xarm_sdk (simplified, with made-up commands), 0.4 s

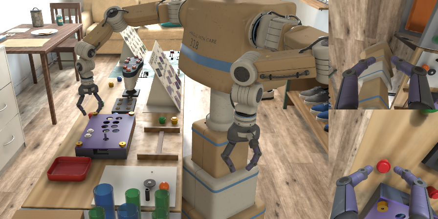R 391 -497 39, 0 0 -100, -99 15 0, 46, tips 0 -31 146, 0 31 147. L 246 367 163, 0 0 -100, 93 -37 0, 32, tips 0 24 146, 0 -24 147. Base. Camera 871 969 749, -47 -77 -43, -85 53 -2
right.set_servo_cartesian([391.1, -496.9, 39.1, 179.8, -0.1, -98.5])
right.set_gripper_position(308)
right.move_thumb(0.0, -31.3, 146.0)
right.move_index(0.0, 30.9, 146.9)
left.set_servo_cartesian([246.3, 367.4, 162.5, 179.9, -0.2, 68.0])
left.set_gripper_position(214)
left.move_thumb(0.0, 24.2, 146.1)
left.move_index(0.0, -24.2, 146.6)
base.move(0.0, 0.0, 0.0)

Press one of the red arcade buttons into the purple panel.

right.set_servo_cartesian([390.2, -497.2, 28.5, 180.1, -0.1, -98.5])
right.move_thumb(0.0, -31.4, 146.0)
right.move_index(0.0, 31.0, 146.9)
left.set_servo_cartesian([246.1, 367.5, 162.5, 180.0, -0.2, 68.0])
left.set_gripper_position(217)
left.move_index(0.0, -24.6, 146.5)
base.move(0.0, 0.2, 0.0)
